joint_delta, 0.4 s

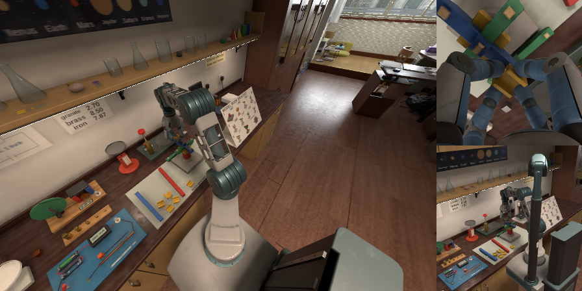R joints 50 -42 28 84 2 68 -15, 596 -191 197, 0 -1 -100, 100 9 0, 25, tips 0 -21 156, 22 0 157, 0 23 157, -22 0 157. Torso joints 564. Base. Camera -6 104 777, 47 -51 -72, -74 -68 0

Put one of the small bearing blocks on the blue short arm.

R503498501507501492504485t500524485i461500473m500462474r540500472 B500500500
